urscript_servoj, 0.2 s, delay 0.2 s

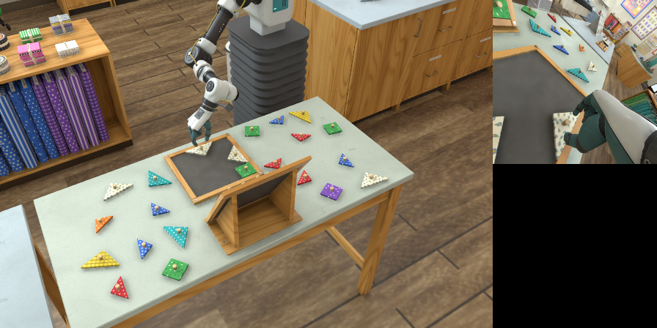R joints 5 48 90 11 -89 82, 388 -607 58, 0 0 -100, 12 -99 0, 22, tips 15 21 125, 15 73 126, 7 44 69, -10 40 63, -22 39 58. Torso joints 403. Base. Camera 1652 -1158 1182, -63 38 -68, 53 85 -2
servoj([0.0826, 0.8398, 1.5664, 0.1931, -1.5497, 1.4290])
rq_move(196)
set_thumb([0.015, 0.021, 0.125])
set_index([0.015, 0.073, 0.126])
set_middle([0.007, 0.044, 0.069])
set_ring([-0.010, 0.040, 0.063])
set_little([-0.022, 0.039, 0.058])
set_torso([0.403])
set_base([0.000, 0.000, 0.0000])

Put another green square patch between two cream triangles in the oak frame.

servoj([0.0900, 0.6905, 1.8068, 0.0483, -1.7788, 1.4179])
rq_move(195)
set_thumb([0.015, 0.020, 0.125])
set_index([0.015, 0.073, 0.125])
set_middle([0.007, 0.044, 0.073])
set_ring([-0.010, 0.040, 0.066])
set_little([-0.021, 0.039, 0.059])
set_base([0.000, 0.000, -0.0001])
